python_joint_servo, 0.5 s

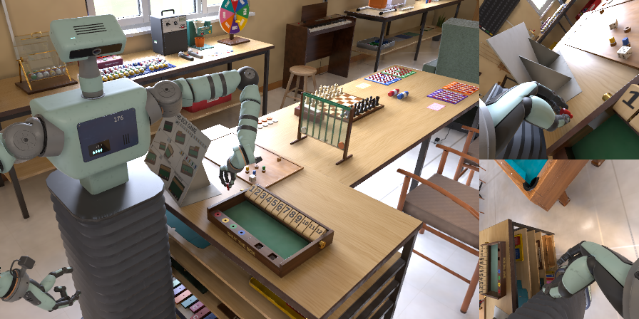R joints 32 78 -33 94 147 -84 88, 420 -293 261, -33 91 -27, 53 -6 -85, 28, tips 13 11 104, 13 67 105, 5 37 62. L joints 64 92 -103 124 -107 88 13, 184 390 114, 0 1 -100, 100 2 0, 6, tips 12 -30 104, 21 -49 106, 5 -47 104. Torso joints 334. Base. Camera 1163 -469 973, -63 59 -50, 68 73 1
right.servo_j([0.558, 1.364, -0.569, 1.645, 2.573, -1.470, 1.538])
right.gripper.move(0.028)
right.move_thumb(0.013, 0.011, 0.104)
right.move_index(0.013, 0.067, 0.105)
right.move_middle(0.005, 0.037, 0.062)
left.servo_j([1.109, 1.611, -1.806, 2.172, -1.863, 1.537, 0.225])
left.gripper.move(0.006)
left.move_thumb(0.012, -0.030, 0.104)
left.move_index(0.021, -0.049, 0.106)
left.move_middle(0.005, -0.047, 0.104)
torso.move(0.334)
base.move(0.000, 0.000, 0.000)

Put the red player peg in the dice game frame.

right.servo_j([0.556, 1.366, -0.567, 1.648, 2.573, -1.468, 1.537])
right.gripper.move(0.029)
right.move_middle(0.005, 0.037, 0.063)
left.servo_j([1.054, 1.338, -1.677, 2.070, -1.720, 1.428, 0.594])
left.gripper.move(0.000)
left.move_thumb(0.014, -0.039, 0.101)
left.move_index(0.019, -0.042, 0.103)
left.move_middle(0.005, -0.045, 0.103)
